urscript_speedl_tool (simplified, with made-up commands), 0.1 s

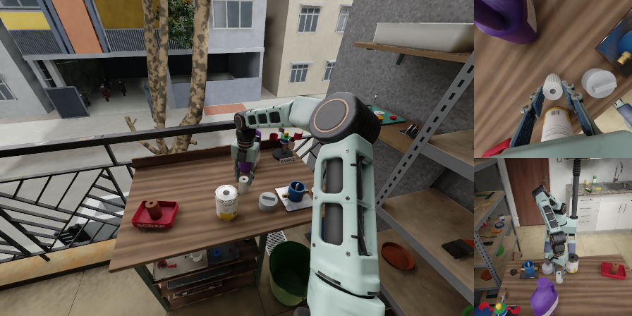R 30 559 595, -1 100 0, 93 1 -36, 43. Base. Camera 641, 0 60 80, 100 0 0

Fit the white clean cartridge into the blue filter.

speedl(in_tool([0.009, 0.027, -0.127, 0.00, 0.00, 0.00]), a=5)
rq_move(186)
set_base([0.000, 0.000, 0.00])
